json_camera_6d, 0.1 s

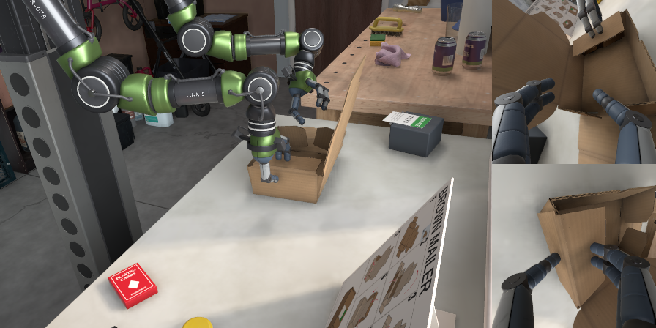R 78 9 1053, 31 50 81, 34 -85 39, 44, tips 0 -29 145, 12 32 146, -12 33 147. L 181 -145 1203, 15 80 -58, -64 52 56, 57, tips 0 38 145, 12 -37 147, -12 -37 147. Base. Camera 607, -8 -87 -49
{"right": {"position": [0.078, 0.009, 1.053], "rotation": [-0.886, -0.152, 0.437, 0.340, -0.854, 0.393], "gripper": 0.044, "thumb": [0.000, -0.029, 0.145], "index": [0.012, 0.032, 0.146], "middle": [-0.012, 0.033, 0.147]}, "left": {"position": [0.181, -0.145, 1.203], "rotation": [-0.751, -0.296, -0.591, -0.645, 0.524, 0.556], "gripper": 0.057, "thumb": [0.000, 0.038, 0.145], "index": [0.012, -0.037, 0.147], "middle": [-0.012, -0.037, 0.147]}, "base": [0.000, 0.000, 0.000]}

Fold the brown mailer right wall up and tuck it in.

{"right": {"position": [0.078, 0.011, 1.053], "rotation": [-0.886, -0.153, 0.437, 0.344, -0.851, 0.398], "gripper": 0.030, "thumb": [0.000, -0.025, 0.144], "index": [0.012, 0.027, 0.146], "middle": [-0.012, 0.027, 0.146]}, "left": {"position": [0.180, -0.136, 1.197], "rotation": [-0.617, -0.427, -0.661, -0.773, 0.484, 0.409], "gripper": 0.058, "thumb": [0.000, 0.038, 0.146], "index": [0.012, -0.037, 0.147], "middle": [-0.012, -0.037, 0.147]}, "base": [0.000, 0.000, 0.000]}
